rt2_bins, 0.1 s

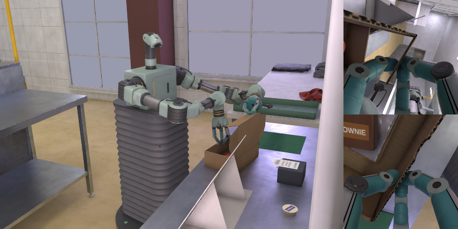R 488 43 72, 14 0 -99, -99 0 -14, 0, tips 0 -10 146, 5 3 146, -5 4 146. L 627 95 246, 33 -92 -23, 67 6 74, 1, tips 0 8 146, 6 -8 146, -6 1 145. Base. Camera 1458 -1512 846, -61 72 -32, 77 64 -3

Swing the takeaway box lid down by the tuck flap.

0 128 128 128 128 128 128 255 128 118 134 141 136 138 116 136 138 128 128 130 128 128 128 255 128 136 131 134 122 133 120 125 133 128 128 128
